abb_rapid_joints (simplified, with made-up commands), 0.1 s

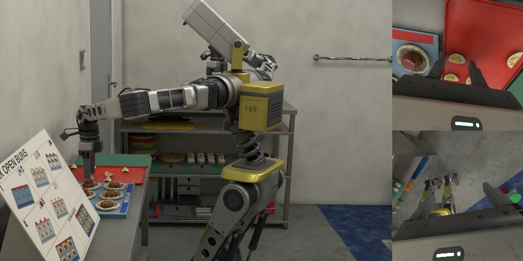R joints 115 75 -78 130 -60 112 -117, 276 -279 1135, 0 0 -100, -1 -100 0, 110. L joints 91 80 -106 102 87 -76 51, 384 426 895, -1 0 -100, 47 -88 -1, 52. Torso joints 426. Camera -813 1714 1429, 50 -84 -21, -86 -52 3
T_ROB_R: MoveAbsJ [115.4,74.5,-78.4,129.8,-59.9,112.1,-117.4], v10, fine, tool0;
T_ROB_R: g_MoveTo 110.0;
T_ROB_L: MoveAbsJ [91.2,80.3,-105.6,102.3,87.0,-76.3,50.7], v10, fine, tool0;
T_ROB_L: g_MoveTo 51.8;
Set_torso [425.7];

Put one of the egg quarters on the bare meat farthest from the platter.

T_ROB_L: MoveAbsJ [90.0,79.9,-106.0,101.8,86.5,-74.7,50.8], v80, fine, tool0;
